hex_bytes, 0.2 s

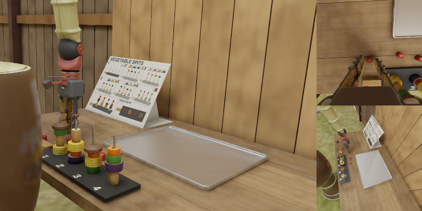R -284 327 1037, -1 100 -1, 72 0 -70, 37. Base. Camera 372, 1 21 98, 100 -5 0

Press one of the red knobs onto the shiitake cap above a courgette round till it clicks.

8008008B9800800800B90800800800
